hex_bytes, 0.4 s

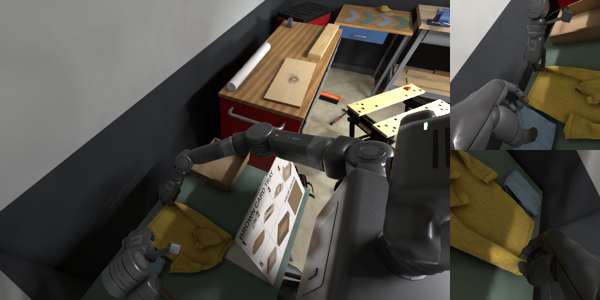R -248 849 437, -14 99 10, -61 0 -79, 0, tips 17 46 121, 22 60 125, 4 57 124, -13 53 122, -27 55 109. L -246 706 201, 0 100 0, 36 0 -93, 47, tips 15 -16 125, 21 -78 125, 4 -78 126, -12 -78 122, -28 -80 109. Base. Camera 1689, -2 76 65, 100 2 0

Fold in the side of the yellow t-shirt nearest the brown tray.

8248AE8699207EC738FFF80080080080080080080080080080080080080080080080080080080080080082A800800800800800800800800800800800800800800800800800800
